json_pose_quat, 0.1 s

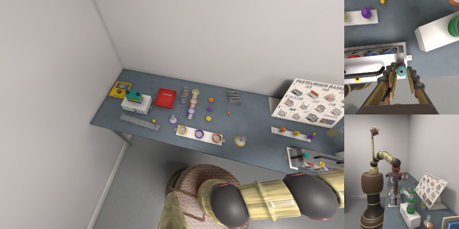R 427 -738 144, 0 0 -100, 0 -100 0, 26. Base. Camera 38 201 894, 45 15 -88, 30 -95 -1
{"arm": {"position": [0.427, -0.738, 0.144], "rotation": [0.001, -1.000, -0.002, 0.002], "gripper": 0.026}, "base": [0.000, 0.000, 0.000]}

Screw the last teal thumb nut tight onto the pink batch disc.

{"arm": {"position": [0.428, -0.738, 0.140], "rotation": [-0.001, -1.000, -0.002, -0.002], "gripper": 0.021}}
